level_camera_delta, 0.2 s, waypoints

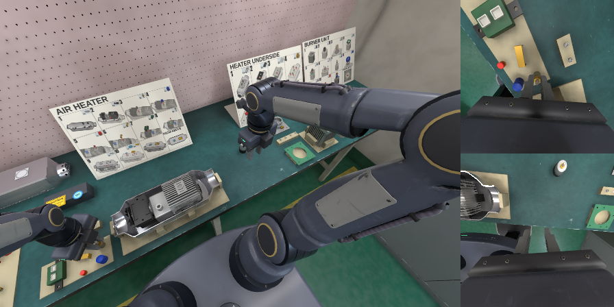R 80 479 358, 0 100 0, 78 0 62, 30. L -424 633 115, 0 100 0, 1 0 100, 14. Base. Head -29 53. Camera 672, 0 80 60, 100 0 0

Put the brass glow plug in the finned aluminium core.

R500500500 L500495500500500500487 B500500500
